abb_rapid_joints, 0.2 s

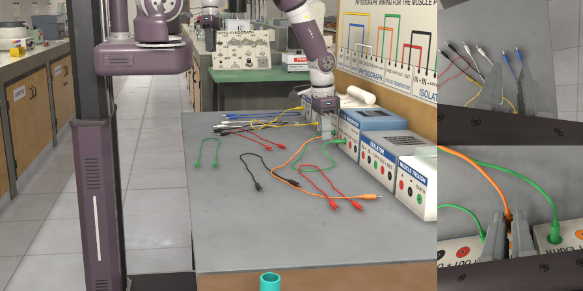R joints -14 67 16 67 -2 24 15, 544 -74 830, 11 1 -99, -1 100 1, 11. L joints 60 17 27 100 6 46 -90, 241 470 1047, -1 -19 -98, 42 89 -17, 24. Torso joints 802. Base. Camera 93 -1497 1217, 9 96 -28, 100 -9 -1
T_ROB_R: MoveAbsJ [-13.6,67.3,16.1,66.8,-2.5,23.8,15.4], vmax, fine, tool0;
T_ROB_R: g_MoveTo 10.9;
T_ROB_L: MoveAbsJ [60.5,17.3,26.7,100.0,6.5,45.8,-90.4], vmax, fine, tool0;
T_ROB_L: g_MoveTo 23.9;
Set_torso [801.8];
Set_base [0.0,0.0,0.0];

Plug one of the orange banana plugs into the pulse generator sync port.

T_ROB_R: MoveAbsJ [-13.7,67.4,16.0,66.7,-2.7,23.9,16.0], vmax, fine, tool0;
T_ROB_R: g_MoveTo 0.0;
Set_base [0.1,0.0,0.0];
